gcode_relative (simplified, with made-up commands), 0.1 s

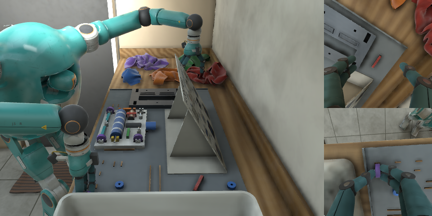R 534 -278 44, 0 -1 -100, -51 86 -1, 7, tips 0 -13 145, 12 12 146, -12 11 147. L 500 479 134, 0 0 -100, 52 86 0, 99, tips 0 59 146, 12 -58 146, -12 -58 147. Base. Camera 985 -627 606, -44 75 -49, 86 51 0

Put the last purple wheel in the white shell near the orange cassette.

T1 G91 G1 X0.0 Y-0.1 Z11.9 A0.0 B0.0 C0.0 S0.0
T2 G91 G1 X0.0 Y0.0 Z0.0 A0.0 B0.0 C0.0 S99.7
